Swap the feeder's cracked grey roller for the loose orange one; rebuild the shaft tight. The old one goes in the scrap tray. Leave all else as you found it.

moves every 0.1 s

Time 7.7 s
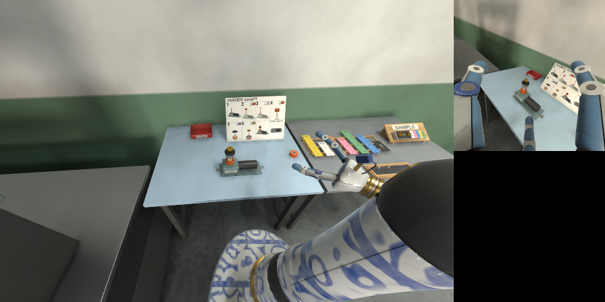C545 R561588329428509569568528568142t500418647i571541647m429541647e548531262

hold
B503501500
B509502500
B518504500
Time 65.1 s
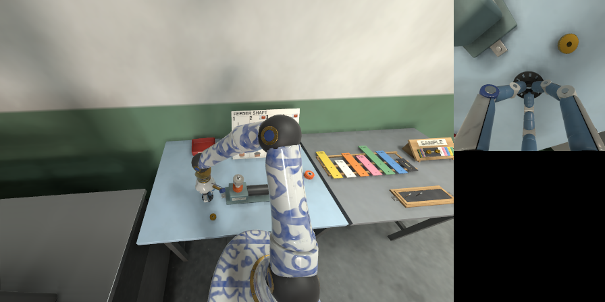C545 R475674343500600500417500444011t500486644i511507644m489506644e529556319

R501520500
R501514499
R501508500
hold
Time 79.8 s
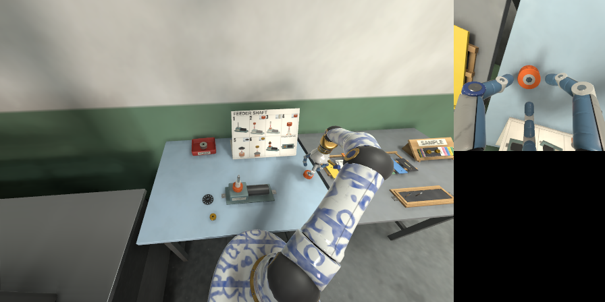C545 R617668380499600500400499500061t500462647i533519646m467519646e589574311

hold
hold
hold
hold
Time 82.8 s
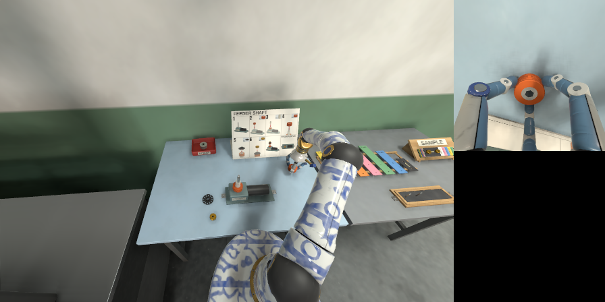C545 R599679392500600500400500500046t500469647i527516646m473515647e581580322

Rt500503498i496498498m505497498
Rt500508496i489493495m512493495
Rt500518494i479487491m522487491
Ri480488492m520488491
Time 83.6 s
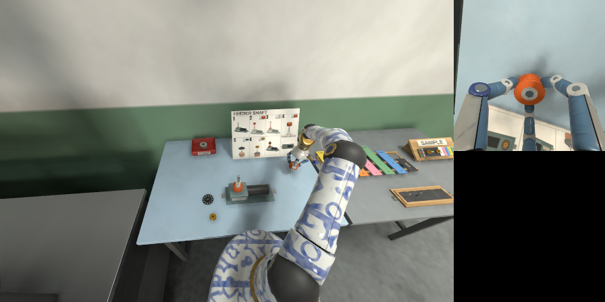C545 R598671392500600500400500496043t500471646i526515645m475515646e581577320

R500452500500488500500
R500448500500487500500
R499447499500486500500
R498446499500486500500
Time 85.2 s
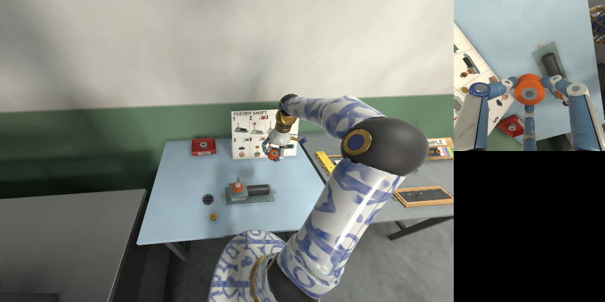C545 R551627369501600500422501437043t500471646i525515645m475515646e559541292

R451500476499493501500
R451500476500493501500
R451500476500493501500
R451500476499493500500
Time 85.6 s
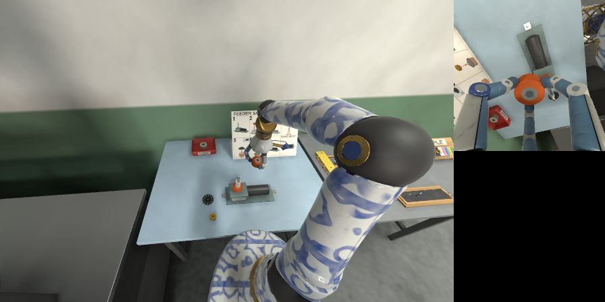C545 R531627359500600501429501430043t500471646i525515645m475515646e550536286

R452500476499493500500
R454501477499493501500
R464506482500495501500
R478515490500497501500
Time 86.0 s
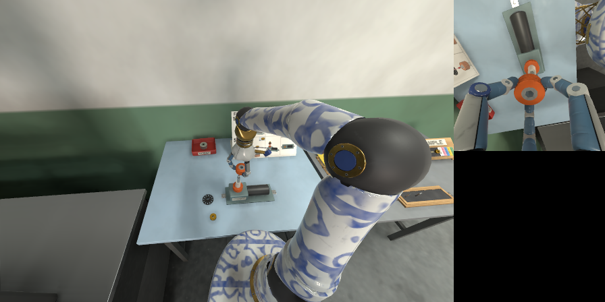C545 R514629350501600501435501424043t500471646i525515645m475515646e544534282

R490516496
hold
hold
hold
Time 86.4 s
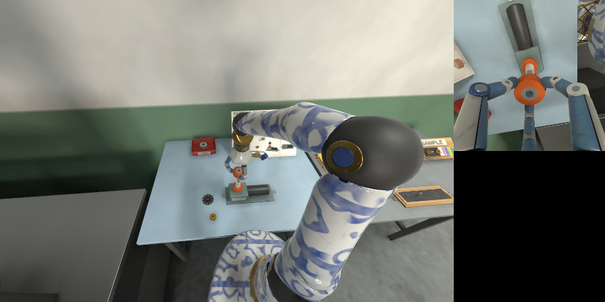C545 R512633350500600500436500423043t500471646i525515645m475515646e544534284

R501505500
R502509499
R501510499
R501509500500499500500
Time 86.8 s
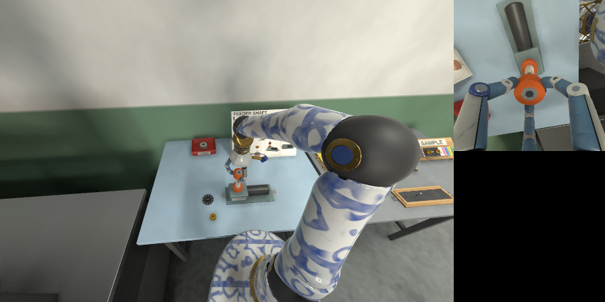C545 R513636349500600500436500423043t500471646i525515645m475515646e545535285

R500509500
R500509500
R500509500
R500508500
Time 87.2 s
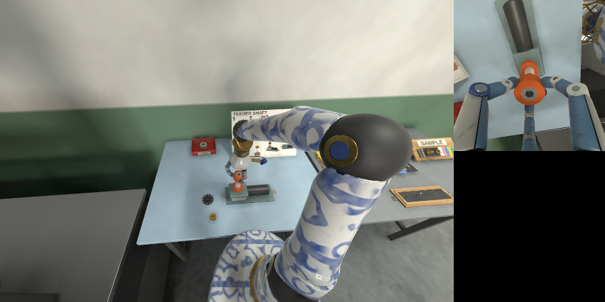C545 R513640350500600500437500423043t500471646i525515645m475515646e546536288

R500505500
hold
hold
hold
R500509500
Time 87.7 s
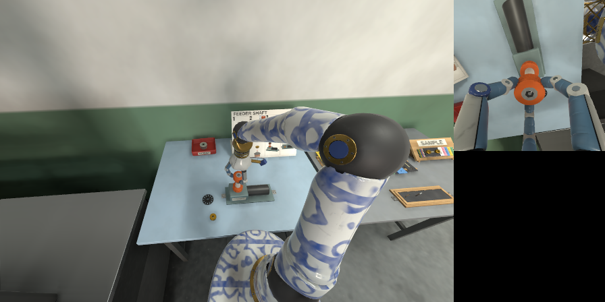C545 R513641350500600500437500423043t500471646i525515645m475515646e546536288

R500517500
R501518500
R500513500
R500507500
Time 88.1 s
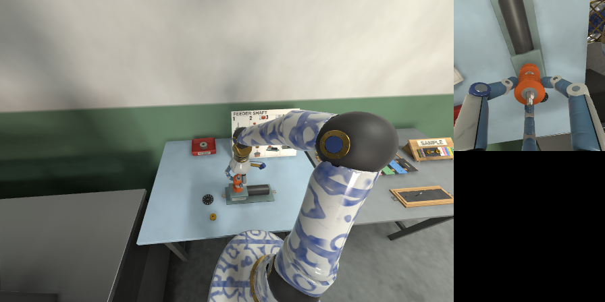C545 R513648350500600500437500423043t500471646i525515645m475515646e547538293

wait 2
Rt500511496i486491495m515491494
R501501500t500504499i495497499m505497499
R501500500t500499500i501500500m499500500
R500499500t500499500i501501500m499501500
Rt500498500i501501500m499501500
R500497500t500498500i502501500m499501500
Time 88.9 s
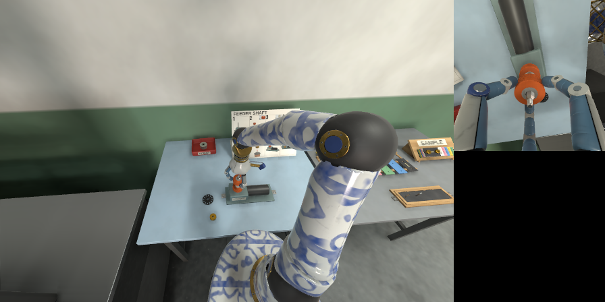C545 R513647350500600500437500423047t500469646i527516646m473516646e547538292

R500484500t500495500i504502500m495502500
R500470500t500495500i505502500m495502500
R500460499i503501500m496502500
R498458499t500498500
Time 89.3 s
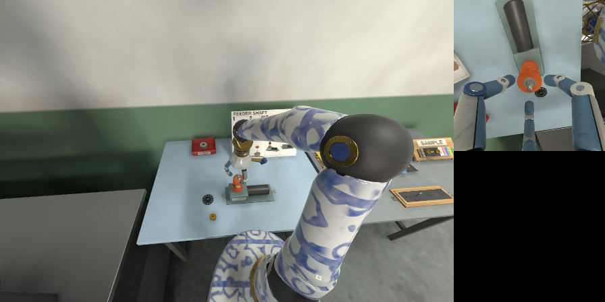C545 R513637350500600501437500423057t500464646i532518646m468518646e545535286

R482466497
R465477494
R452489492i501500500
R447498491
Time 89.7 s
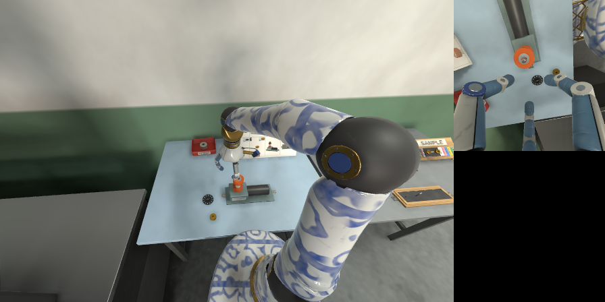C545 R503627348500600501436500423058t500463646i532518646m468518646e541534283

R446507491
R448515491
R457528492e489515533
R468541494
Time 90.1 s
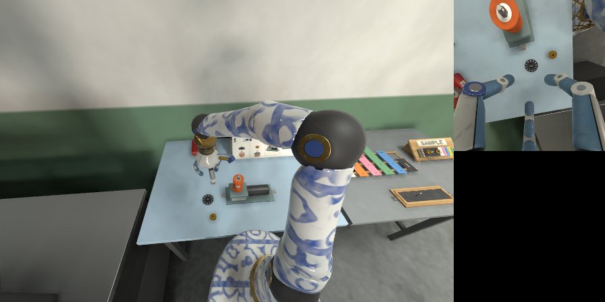C545 R482631344500600500437501423058t500463646i532518646m468519646e536539295

R482550497500501500500
R492554499
R499555500
R501553500
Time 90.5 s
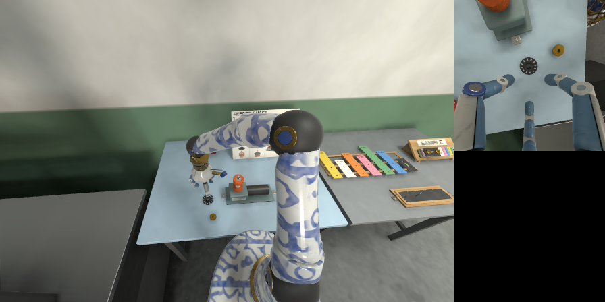C545 R474654343501600500436500423058t500463646i533518646m468519646e531546308

R502544500
R502533500
R502518500
hold
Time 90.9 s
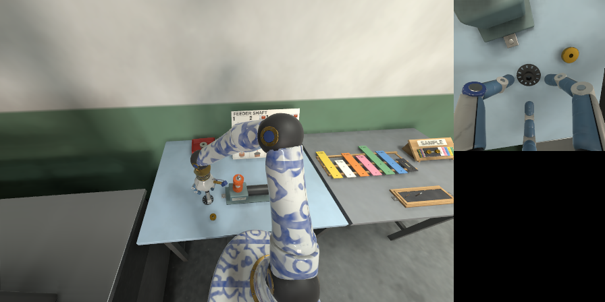C545 R475669343500600500436500423058t500463646i533518646m468519646e528552314

hold
hold
hold
R500504500t500502500i498500500m502499500
